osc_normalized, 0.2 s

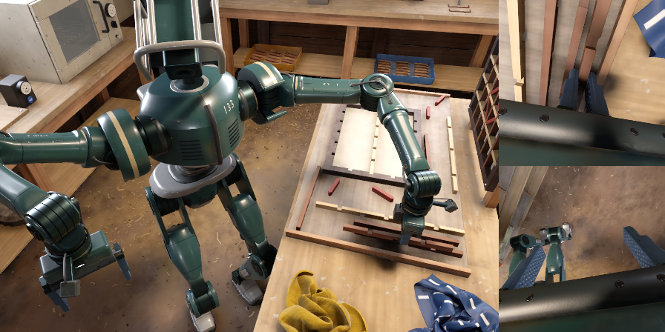R 370 -388 1070, 0 0 -100, 0 -100 0, 110. L 534 353 861, 0 0 -100, 65 -76 0, 11. Base. Camera 871 -310 1715, -65 37 -67, 53 85 -5

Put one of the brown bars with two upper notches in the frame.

[0.000, 0.000, 0.000, 0.000, 0.000, 0.000, -1.00, -0.131, 0.102, 0.059, 0.000, 0.000, 0.000, 0.99, 0.000, 0.000, 0.000]
